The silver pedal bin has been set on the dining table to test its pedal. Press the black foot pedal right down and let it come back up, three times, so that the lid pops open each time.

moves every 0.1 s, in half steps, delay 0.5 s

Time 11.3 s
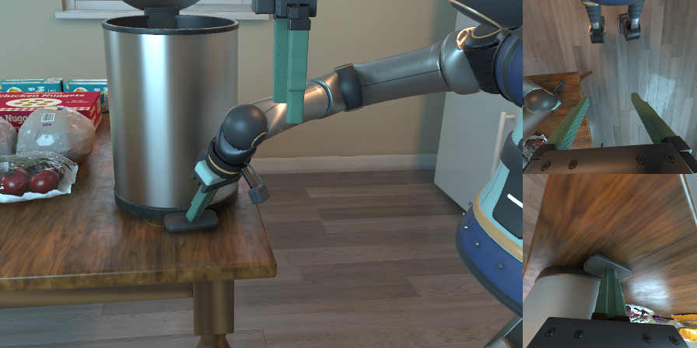C521 R470609485461583539429500429000e541555515 L507541410501600499514499401080e539498350

R500494500
hold
hold
hold
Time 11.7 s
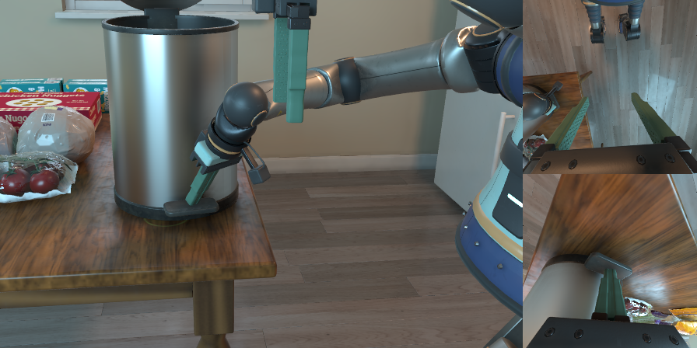C521 R470601485461584538430500429000e540553515 L507541410501600499514499401080e539498350

hold
hold
hold
hold
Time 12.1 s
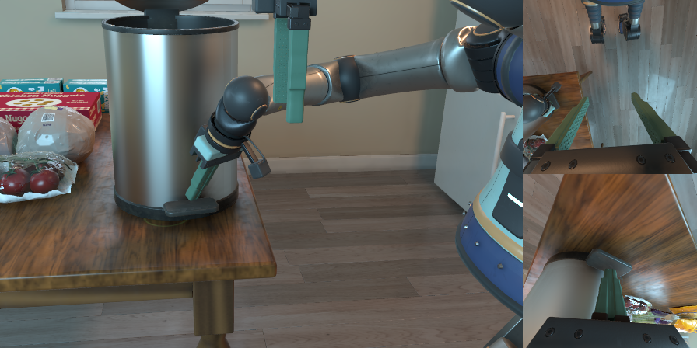C521 R470599485461584538430500429000e540552515 L507541410501600499514499401080e539498350

hold
R500518500
R500536500
R500546500
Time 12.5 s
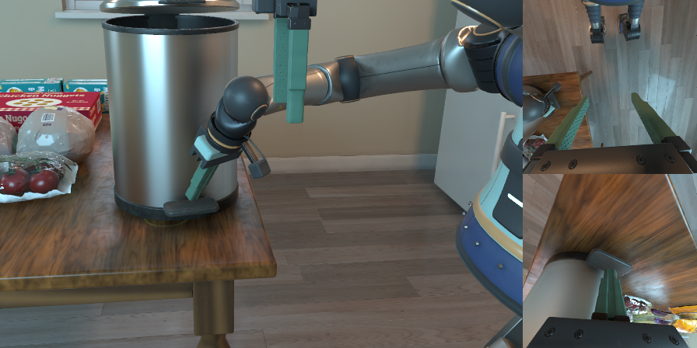C521 R470599485461584538430500429000e540552515 L507541410501600499514499401080e539498350

R499550498
R499562498
R499562498
R499550498
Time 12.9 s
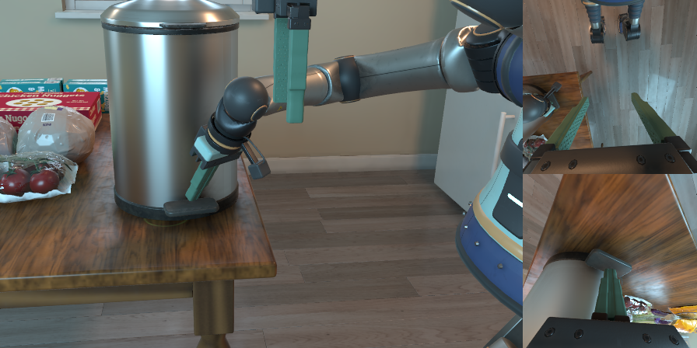C521 R470599485461584538430500429000e540552515 L507541410501600499514499401080e539498350

hold
hold
hold
hold
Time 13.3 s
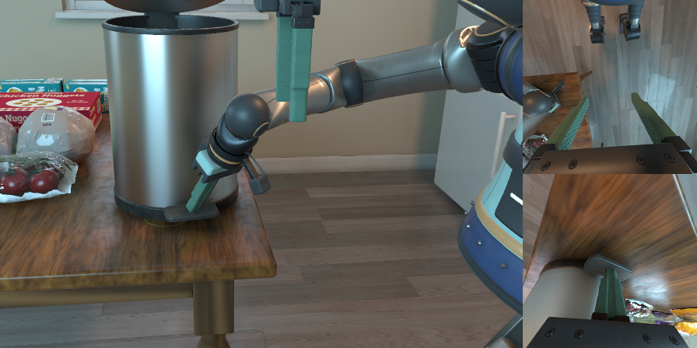C521 R470606485460583540429499429000e541555515 L508540410500600500514500401080e539498350

R499504498
R499486498
R499468498
R500456500
